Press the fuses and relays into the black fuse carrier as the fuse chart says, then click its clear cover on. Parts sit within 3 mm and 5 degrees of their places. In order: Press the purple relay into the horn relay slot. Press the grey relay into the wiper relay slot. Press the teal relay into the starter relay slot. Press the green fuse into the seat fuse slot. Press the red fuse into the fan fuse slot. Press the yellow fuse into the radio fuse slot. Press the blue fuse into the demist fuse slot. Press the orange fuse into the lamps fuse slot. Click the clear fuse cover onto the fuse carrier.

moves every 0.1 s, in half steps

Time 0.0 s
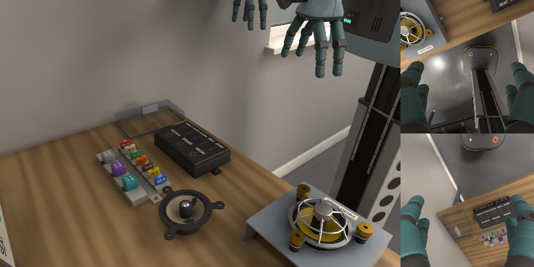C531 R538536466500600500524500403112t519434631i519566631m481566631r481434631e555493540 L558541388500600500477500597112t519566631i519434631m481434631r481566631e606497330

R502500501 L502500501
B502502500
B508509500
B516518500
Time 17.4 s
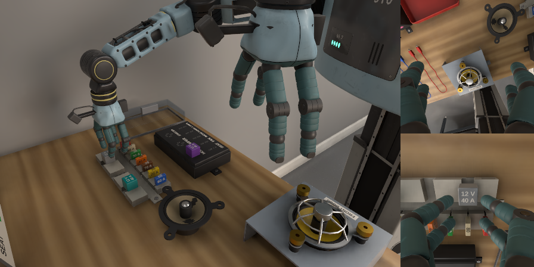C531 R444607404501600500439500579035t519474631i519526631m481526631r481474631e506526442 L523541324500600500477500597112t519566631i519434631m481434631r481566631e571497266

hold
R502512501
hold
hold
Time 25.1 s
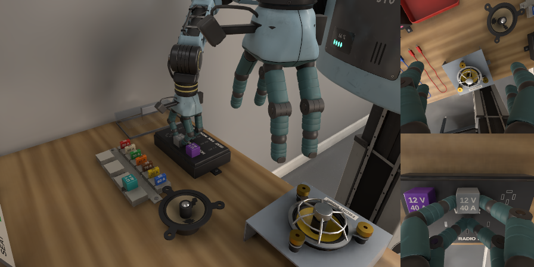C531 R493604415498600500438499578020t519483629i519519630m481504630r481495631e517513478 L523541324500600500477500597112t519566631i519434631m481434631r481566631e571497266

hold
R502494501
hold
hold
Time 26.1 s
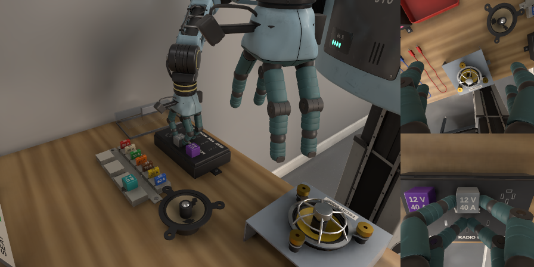C531 R493604415499600500438499578025t519480630i519522631m481507631r481493631e517513478 L523541325500600500477500597112t519566631i519434631m481434631r481566631e571497266

Rt500489501i500509500m500519500r500482500
R502494500t500488501m500518500r500482500
R501478498t500494501i500502500
R493456489t500502500i500498500
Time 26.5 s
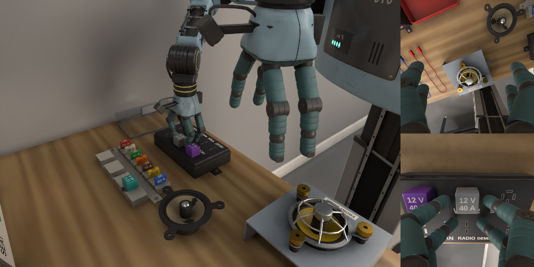C531 R493604415500600500438499578043t519469631i519529631m481523631r481477631e517513478 L523541325500600500477500597112t519566631i519434631m481434631r481566631e571497266

R482442475t500505500
R459448446
R436462416m500501500e454488414
R420480393e445498385
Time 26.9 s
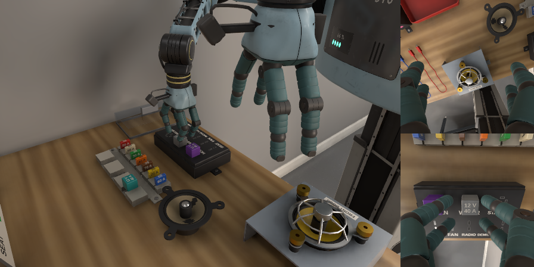C531 R488596409500600501438499578036t519474631i519526631m481526631r481474631e514511473 L523541325500600499477500597112t519566631i519434631m481434631r481566631e571497266

R413490381500502500500e448506370
R410496377e456518364
R412504379e466530360
R419526391e479546365
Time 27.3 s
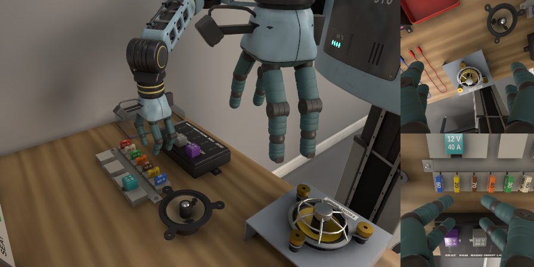C531 R473595391501600501438499579036t519474631i519526631m481526631r481474631e507512453 L523541324500600500477500597112t519566631i519434631m481434631r481566631e571497266

R433554407497502503500e489558371
R455572439
R475574465
R491560488
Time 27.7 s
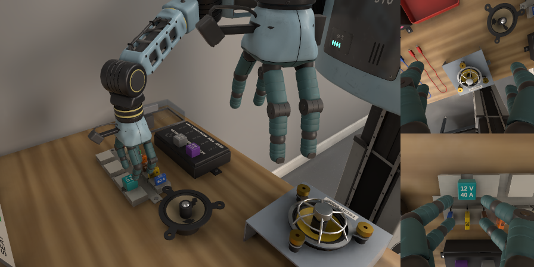C531 R465604378501600500439500579036t519474631i519526631m481526631r481474631e506521437 L523541324500600500477500597112t519566631i519434631m481434631r481566631e571497266

R498544499
R500526502
hold
hold
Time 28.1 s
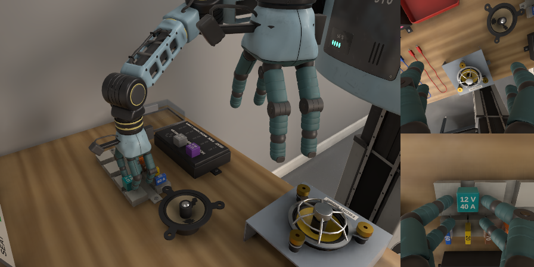C531 R464610378500600500439500579036t519474631i519526631m481526631r481474631e506524435 L523541324500600500477500597112t519566631i519434631m481434631r481566631e571497266

R502502501500500500500
hold
hold
Rt499504501i500495500m500495500r500505500
hold
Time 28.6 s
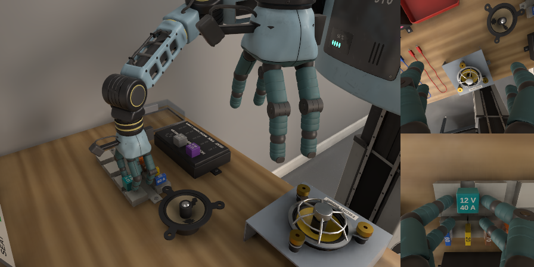C531 R464610378500600500439500579034t519475631i519525631m481525631r481475631e506524435 L523541324500600500477500597112t519566631i519434631m481434631r481566631e571497266

Rt500504500m500495500r500505500
Rt500505500i500495500m500495500r500505500
Rt500506500i500495500m500495500r500505500
Rt500502500i500500501m500495500r500505500
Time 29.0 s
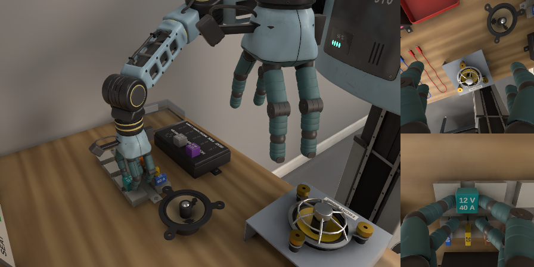C531 R464610378500600500439500579025t519480631i519521631m481519631r481481631e506524435 L523541324500600500477500597112t519566631i519434631m481434631r481566631e571497266

Rt500499500i500501500m500495500r500505500
Rm500495500r500505500
Rm500495500r500505500
Rm500495500r500505500
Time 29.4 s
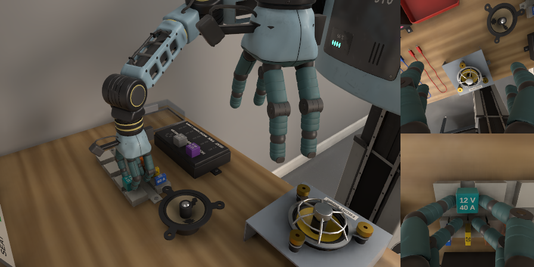C531 R464610378500600500439500579027t519479632i519522631m481514631r481486631e506524435 L523541324500600500477500597112t519566631i519434631m481434631r481566631e571497266

Rm500495500r500505500
Rm500495500r500505500
Rm500495500r500505500
Rm500495500r500505500
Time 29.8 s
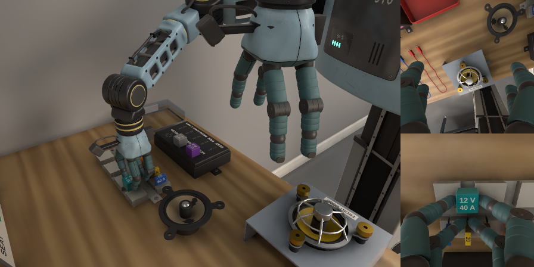C531 R464610378500600500439500579027t519479632i519522631m481508631r481492631e506524435 L523541324500600500477500597112t519566631i519434631m481434631r481566631e571497266

Rt500509497i500487496m500489495r500511495
Rt500525489i500465483m500470479r500530479
Rt500536479i500451465m500457459r500543459
Rt500537476i500450458m500456453r500544453
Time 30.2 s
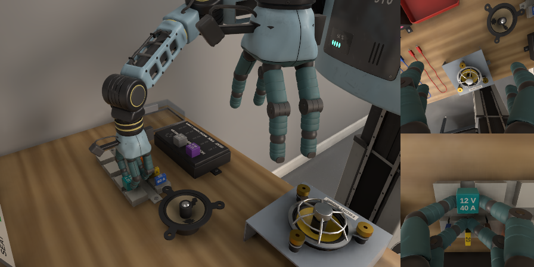C531 R464610378500600500439500579021t519482630i519520631m481505630r481495630e506524435 L523541324500600500477500597112t519566631i519434631m481434631r481566631e571497266

R502496501t500535477m500457454r500543454
R502488501t500534478
R503476503t500534479
R503454505m500457455
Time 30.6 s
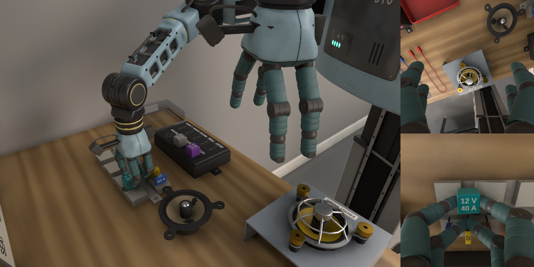C531 R464610378500600500439500579020t518483629i519520631m481504630r481496630e506524435 L523541324500600500477500597112t519566631i519434631m481434631r481566631e571497266

R505434513
R514418534
R526412560e500440580 Le498500500
R537426590e507442601
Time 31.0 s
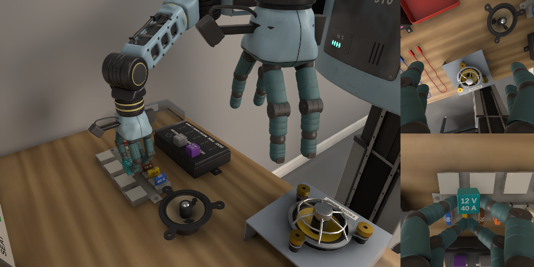C531 R466598382499600500439500579020t518483629i519520631m481504630r481496630e505517443 L523541324500600500477500597112t519566631i519434631m481434631r481566631e571497266

R546446610e519448619
R551470624
R554484629
R555494631i500449457
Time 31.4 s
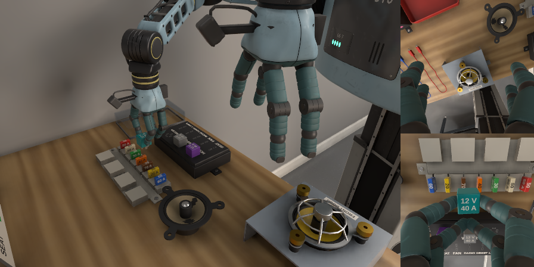C531 R472592399499600500439500579020t518483629i519520631m481504630r481496630e509510462 L523541325500600500477500597112t519566631i519434631m481434631r481566631e571497266

R555498631
R554504629
R553512621501498498500
R542528595
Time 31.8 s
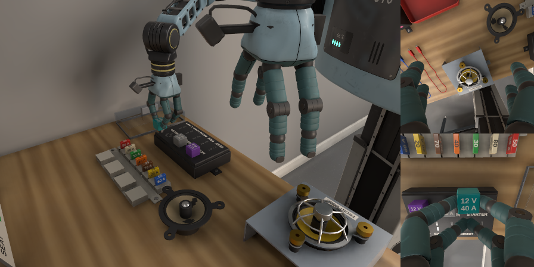C531 R480592419499600499439500579020t518483629i519520631m481504630r481496630e519510480 L523541325500600500477500597112t519566631i519434631m481434631r481566631e571497266

R529542563e529512538
R516546533
R507538515
R505524505
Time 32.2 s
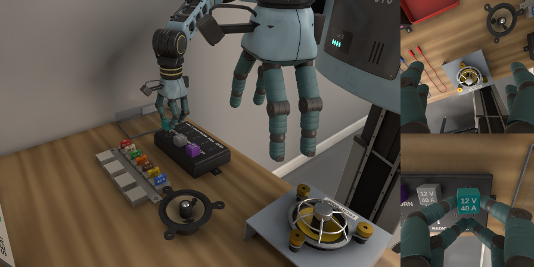C531 R483598426500600500438500579020t518483629i519520631m481504630r481496630e522512485 L523541325500600500477500597112t519566631i519434631m481434631r481566631e571497266

R504512501
hold
hold
hold
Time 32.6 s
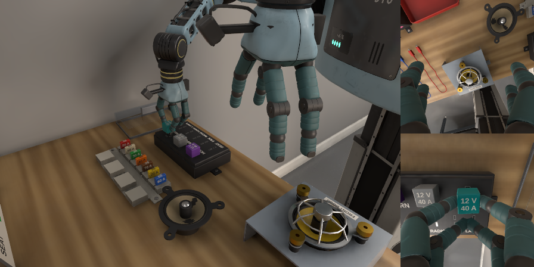C531 R484600427500600500438500579020t518483629i519520631m481504630r481496630e522512485 L523541325500600500477500597112t519566631i519434631m481434631r481566631e571497266

hold
R500502500500500502500
R500504500502502501500
R500510500
R502512500
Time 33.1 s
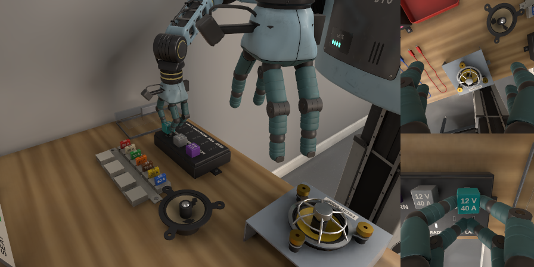C531 R483601427500600501439499579020t518483629i519520631m481504630r481496630e522513484 L523541325500600500477500597112t519566631i519434631m481434631r481566631e571497266

R502516500500500502500t500533480i500449456
R504518499
R504524499
R504528501
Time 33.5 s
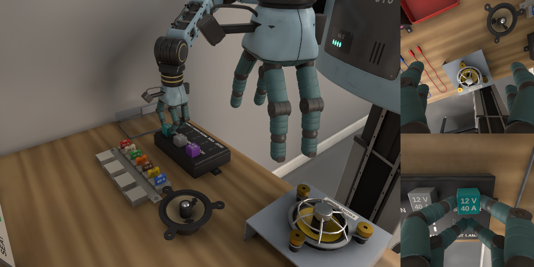C531 R483602426498600501439498579020t518483629i519520631m481504630r481496630e521513484 L523541325500600500477500597112t519566631i519434631m481434631r481566631e571497266

R502532501
R502536501t500534479i500450459
hold
R502524501
